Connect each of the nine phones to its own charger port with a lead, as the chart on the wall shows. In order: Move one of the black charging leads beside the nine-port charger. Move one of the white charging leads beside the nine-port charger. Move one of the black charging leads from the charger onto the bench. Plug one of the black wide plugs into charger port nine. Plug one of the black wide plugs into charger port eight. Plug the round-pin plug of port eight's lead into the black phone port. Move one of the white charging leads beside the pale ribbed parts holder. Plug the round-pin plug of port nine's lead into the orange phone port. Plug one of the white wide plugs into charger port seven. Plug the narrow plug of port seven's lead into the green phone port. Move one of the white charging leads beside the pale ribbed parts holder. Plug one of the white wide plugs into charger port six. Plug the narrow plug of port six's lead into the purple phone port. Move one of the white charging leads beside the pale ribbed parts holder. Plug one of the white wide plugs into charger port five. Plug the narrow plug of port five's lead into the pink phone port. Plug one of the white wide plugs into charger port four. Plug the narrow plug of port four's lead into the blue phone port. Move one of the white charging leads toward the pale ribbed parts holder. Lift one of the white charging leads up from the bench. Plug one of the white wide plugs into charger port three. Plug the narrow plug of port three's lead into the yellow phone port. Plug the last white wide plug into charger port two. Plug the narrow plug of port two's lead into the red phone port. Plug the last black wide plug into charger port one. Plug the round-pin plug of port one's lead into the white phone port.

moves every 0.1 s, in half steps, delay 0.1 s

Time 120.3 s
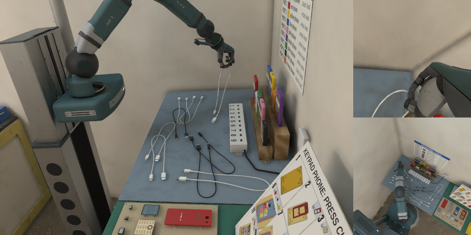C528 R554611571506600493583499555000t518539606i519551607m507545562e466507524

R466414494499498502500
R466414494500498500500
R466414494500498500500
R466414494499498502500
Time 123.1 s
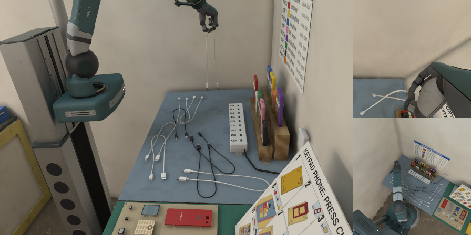C528 R536568569505600493581500559000t518539606i520551607m507545562e439488511

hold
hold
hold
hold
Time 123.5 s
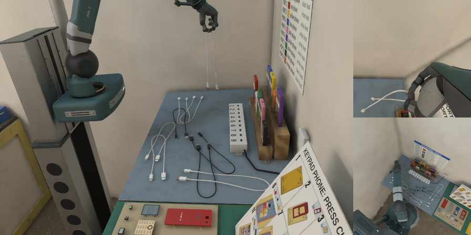C528 R536568569505600493581500559000t518539606i520551607m507545562e439488511

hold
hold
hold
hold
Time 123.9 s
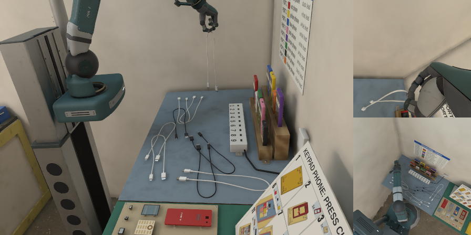C528 R536568569505600493581500559000t518539606i520551607m507545562e439488511

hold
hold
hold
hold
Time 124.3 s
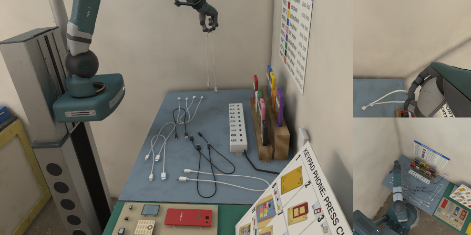C528 R536568569505600493581500559000t518539606i520551607m507545562e439488511

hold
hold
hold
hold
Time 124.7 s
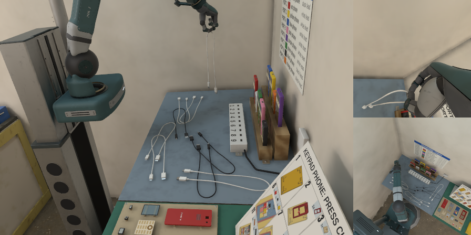C528 R536568569505600493581500559000t518539606i520551607m507545562e439488511

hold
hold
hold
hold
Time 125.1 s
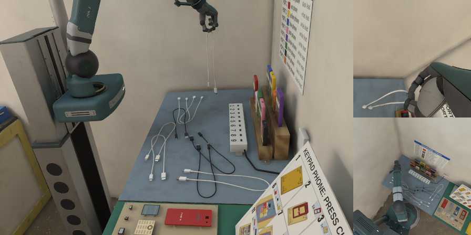C528 R536568569505600493581500559000t518539606i520551607m507545562e439488511

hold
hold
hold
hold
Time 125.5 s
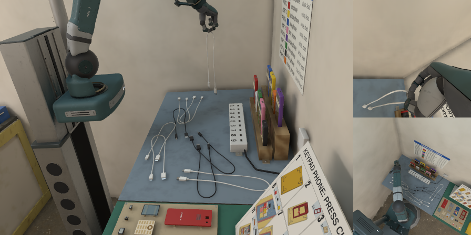C528 R536568569505600493581500559000t518539606i520551607m507545562e439488511

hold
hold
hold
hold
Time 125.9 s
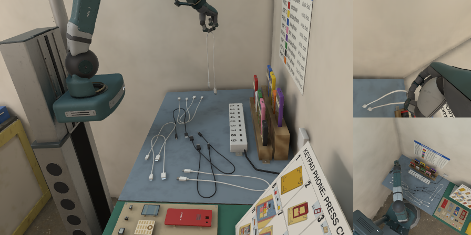C528 R536568569505600493581500559000t518539606i520551607m507545562e439488511

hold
R497500501491490501500
R497502503482478501500
R496504505478470502500
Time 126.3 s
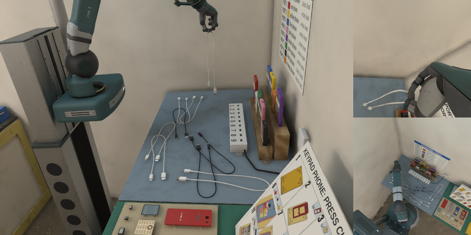C528 R536568568506599490578502562000t518539606i520551607m507545562e439488511

R495506507477468503500
R493504506477468503500
R495502507479468504500
R496504505479468504500
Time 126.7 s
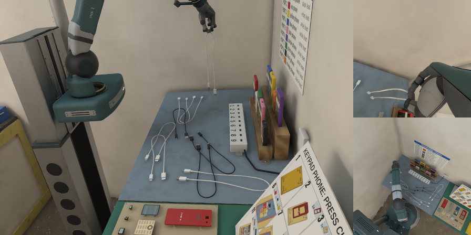C528 R535568569508596475562515577000t518539606i520551607m507545562e442489514

R496504505479468504500
R493504506479466504500
R493502506481466505500
R493504506481466505500
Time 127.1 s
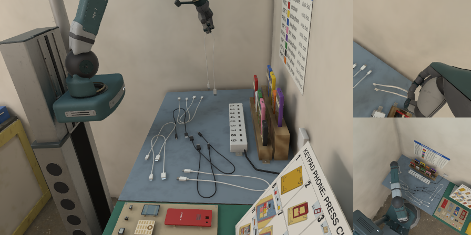C528 R534569570513592463542529586000t518539606i520551607m507545562e445491517

R495506507482466506500
R495504507482466506500
R494504504482466506500
R494504504484466508500
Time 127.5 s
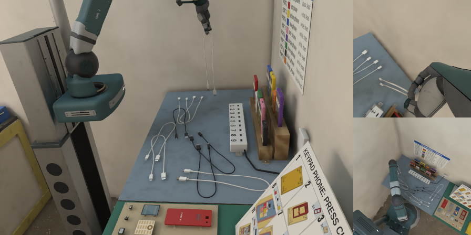C528 R533570571519587455519541589000t518539606i520551607m507545562e448494520

R494504504484466508500
R496504505484464507500t501507497
R495506502486464507500
R494508500486464507500i501495497
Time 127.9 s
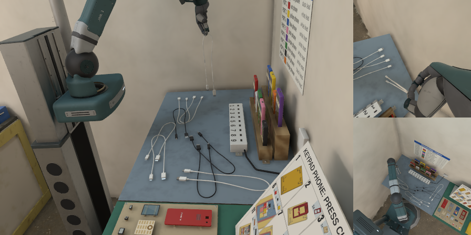C528 R533571571527583451494552585000t518539607i520551607m507545562e451496523

R493512495485466509500
R496520483487468510500
R497526471490474509500
R499530461493486506500
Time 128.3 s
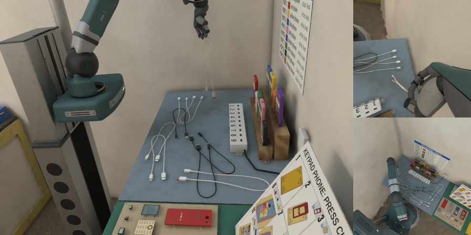C528 R532574569534580451471558576000t518539607i520551608m507545562e454498525

R501532455
R502532453499504502500
R503530451499508502500
R503528445500512500500
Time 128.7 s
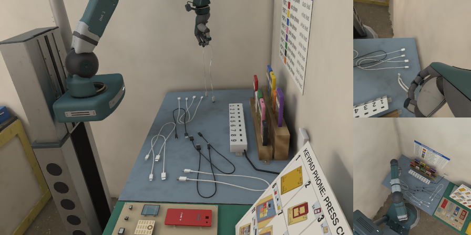C528 R532580560533580450468559574000t518539607i520551608m507545562e454498522

R504528439500512500500
R504526432500514500500
R506524429500514500500
R504524428500514500500
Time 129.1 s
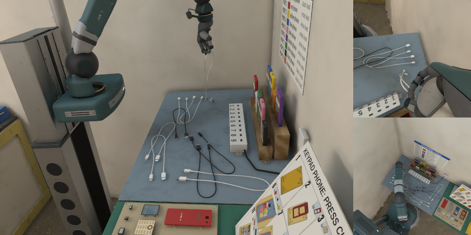C528 R532586547528580447475559577000t518539607i520551608m507545562e454496518

R504526428500516500500
R504532426500516500500
R503536424500516500500
R504542422500518500500
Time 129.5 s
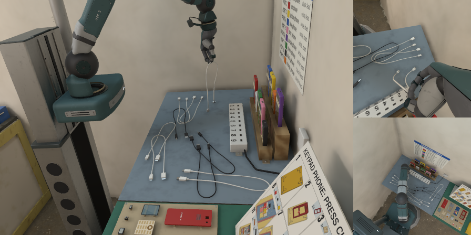C528 R533592532522580444484559579000t518539607i520551608m507545562e454495513

R505548420500518500500
R506554422500518500500
R505560424500516500500
R504564428500516500500
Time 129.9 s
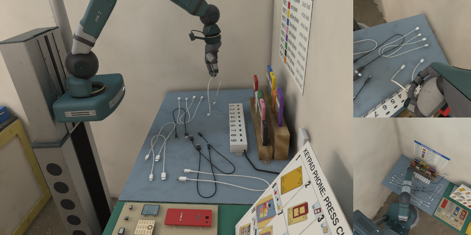C528 R534602516515580442494559580000t518539607i520551608m507545562e458496508

R502566432500516500500
R502570436500514500500
R503572441501514498500
R505574446501512498500
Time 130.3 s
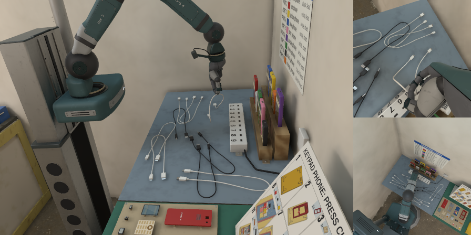C528 R534615504509580441502559580000t518539607i520551608m507545562e464500503

R503574451500510500500
R502574458500510500500
R503574462501508498500
R501566470501506498500
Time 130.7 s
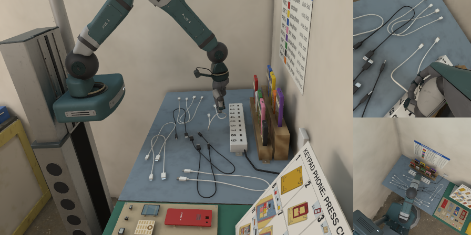C528 R535632493503580440509559580000t518539607i520551608m507545562e473507499

R501556477500506500500
R501550481
R501546483501502498500
R502544486501502498500
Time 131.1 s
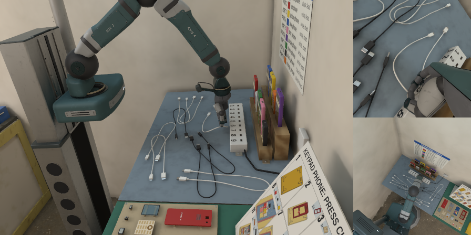C528 R535644488501580440512559580000t518539607i520551608m507545562e479514496

R501542487501504498500
R500528494
R499510497500500500500
hold
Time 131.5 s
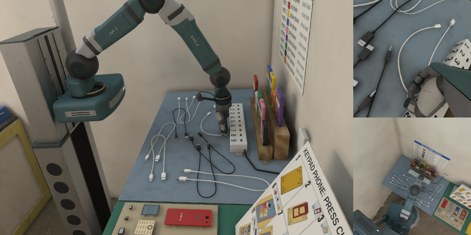C528 R535651486501580440514559579000t518539607i520551608m507545562e483520495

hold
hold
Rt500503497i500499498m500499503
Rt499496499i498507500m500498507
Rt499491499i497513500m500499507
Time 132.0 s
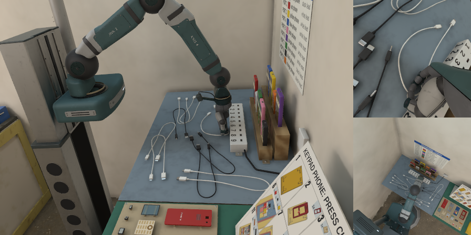C528 R535651486501580440514559579000t518539607i520551608m507545563e483520495

Rt500490501i498513501m500499508
Rt500493501i498512501
Ri498511502
Rt500499500m500501502
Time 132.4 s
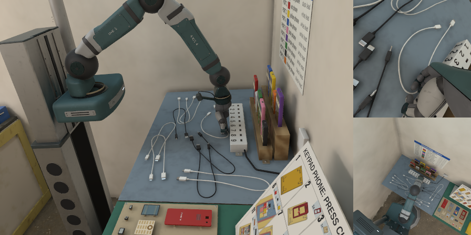C528 R535650486501580440514559579006t518530607i518559606m507543572e483519495

R500504500i498510503
R500496500i498510503
R500486500
R501472498i499508503
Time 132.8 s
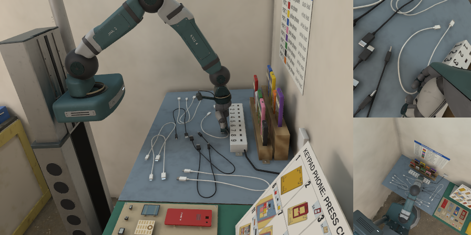C528 R535650486501580440514559579010t518529607i518565607m507544574e483519495

R499458497500502500500i500501501
R496450498502512496500i501495500
R494452498503524493500i501493499
R490460498505542487500
